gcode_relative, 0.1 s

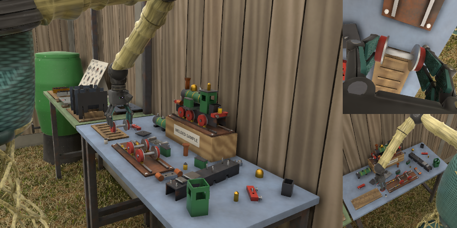R 642 161 93, 1 0 -100, -96 28 -1, 80. Base. Camera -166 -903 484, 71 65 -26, 68 -73 2

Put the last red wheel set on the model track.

G91 G1 X-6.2 Y-22.6 Z-1.0 A0.0 B0.0 C0.0 S68.9
